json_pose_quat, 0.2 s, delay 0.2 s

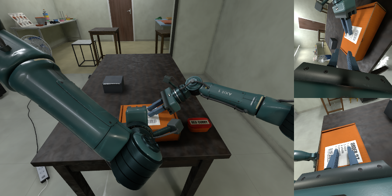R 539 -44 95, -1 82 -57, 100 2 0, 28. L 408 7 182, 89 1 -46, -46 -2 -89, 27. Base. Head -3 36. Camera 116 -5 469, 81 -4 -58, -6 -100 0
{"right": {"position": [0.539, -0.044, 0.095], "rotation": [0.329, -0.622, -0.632, -0.325], "gripper": 0.028}, "left": {"position": [0.408, 0.007, 0.182], "rotation": [0.366, -0.612, 0.598, -0.366], "gripper": 0.027}, "base": [0.000, 0.000, 0.000], "head": [-0.055, 0.622]}

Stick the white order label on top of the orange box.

{"right": {"position": [0.511, -0.045, 0.092], "rotation": [0.329, -0.623, -0.633, -0.321]}, "left": {"position": [0.407, 0.017, 0.193], "rotation": [0.369, -0.615, 0.595, -0.364], "gripper": 0.060}}
